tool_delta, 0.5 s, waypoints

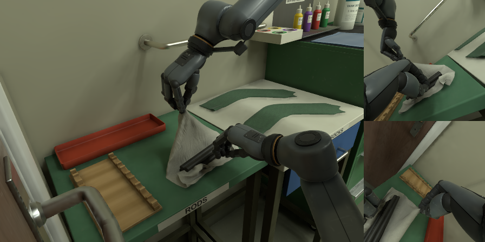R -18 269 568, -8 99 13, -83 0 -56, 0, tips 15 43 123, 24 50 125, 6 48 125, -13 48 121. L 94 385 523, -39 82 41, 57 57 -59, 0, tips 16 -46 121, 24 -55 125, 6 -54 124, -13 -56 122. Camera 425, -3 48 88, 100 7 0

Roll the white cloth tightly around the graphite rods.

R499500500499498500500t508535481i498477488m500489494r499500500 L540514493517494493520t501518502i501490500m500490501r499490499
